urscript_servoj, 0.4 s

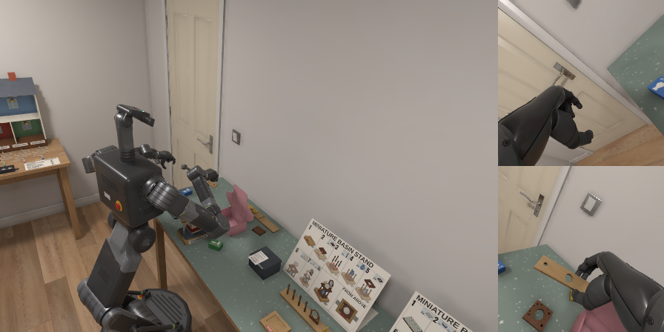R joints 42 19 -55 120 5 -86 57, 475 -8 222, 32 17 -93, 93 12 34, 25, tips 15 27 124, 24 68 125, 7 68 124, -10 43 56, -22 42 51. L joints 4 60 -8 106 37 -42 15, 502 417 153, 34 14 -93, -93 18 -32, 32, tips 15 -14 124, 15 -79 125, 6 -43 74, -10 -40 66, -21 -39 59. Torso joints 388. Base. Camera -581 -1125 1167, 69 55 -47, 65 -75 8
servoj([0.7386, 0.3391, -0.9555, 2.0876, 0.0882, -1.4961, 0.9995]) # right
rq_move(187) # right
set_thumb([0.015, 0.027, 0.124]) # right
set_index([0.024, 0.068, 0.125]) # right
set_middle([0.007, 0.068, 0.124]) # right
set_ring([-0.010, 0.043, 0.056]) # right
set_little([-0.022, 0.042, 0.051]) # right
servoj([0.0750, 1.0437, -0.1387, 1.8540, 0.6539, -0.7388, 0.2556]) # left
rq_move(171) # left
set_thumb([0.015, -0.014, 0.124]) # left
set_index([0.015, -0.079, 0.125]) # left
set_middle([0.006, -0.043, 0.074]) # left
set_ring([-0.010, -0.040, 0.066]) # left
set_little([-0.021, -0.039, 0.059]) # left
set_torso([0.388])
set_base([0.000, 0.000, 0.0000])

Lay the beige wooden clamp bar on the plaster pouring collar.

servoj([0.7390, 0.3377, -0.9559, 2.0848, 0.0883, -1.4945, 0.9994]) # right
rq_move(226) # right
set_thumb([0.016, 0.039, 0.121]) # right
set_index([0.023, 0.061, 0.123]) # right
set_middle([0.006, 0.062, 0.123]) # right
set_ring([-0.010, 0.043, 0.055]) # right
servoj([0.0790, 1.0429, -0.1421, 1.8502, 0.6557, -0.7388, 0.2531]) # left
rq_move(169) # left
set_middle([0.006, -0.044, 0.074]) # left
set_ring([-0.010, -0.041, 0.066]) # left
set_little([-0.022, -0.039, 0.059]) # left
set_base([-0.045, 0.075, -0.1813])
